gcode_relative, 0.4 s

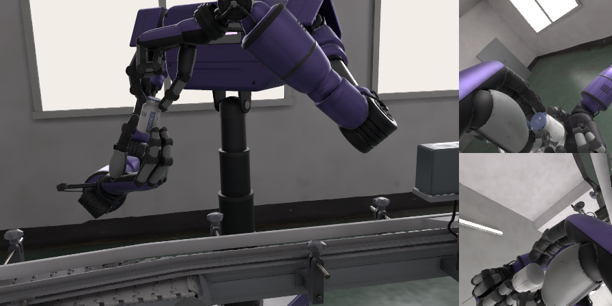R 659 158 1182, -16 30 94, 11 95 -29, 76, tips 26 31 218, 41 133 219, 11 133 219, -17 70 115, -37 69 104. L 647 187 1265, 16 -30 -94, -23 91 -33, 31, tips 26 -53 218, 41 -111 219, 11 -109 219, -18 -75 98, -39 -73 89. Camera 1556 1073 1391, -79 -57 -22, -57 82 -3

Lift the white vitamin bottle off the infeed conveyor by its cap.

T1 G91 G1 X0.0 Y0.0 Z0.0 A0.0 B0.0 C0.0 S76.2
T2 G91 G1 X0.0 Y-1.2 Z0.6 A0.0 B0.0 C0.0 S15.9
T2 M100 (middle) 0.0 -1.0 0.0
